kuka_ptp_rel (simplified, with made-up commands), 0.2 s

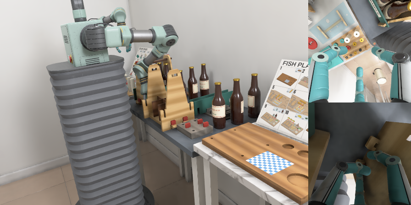R joints 88 1 -134 116 -134 84 8, 334 -87 38, 9 -32 -94, -3 -95 32, 33, tips 0 17 121, 24 14 147, -25 14 146. L joints 106 70 -85 130 -116 124 -71, 347 320 348, 0 -3 -100, 0 -100 3, 63, tips 0 39 147, 34 -20 147, -34 -20 147. Torso joints 494. Base. Camera -226 -1399 538, 38 87 -31, 90 -43 -11

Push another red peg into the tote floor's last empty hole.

R: PTP_REL {A1 1.82, A2 -0.12, A3 1.33, A4 1.32, A5 1.58, A6 0.80, A7 -0.35}
R: GRIP(33.4)
L: GRIP(62.4)
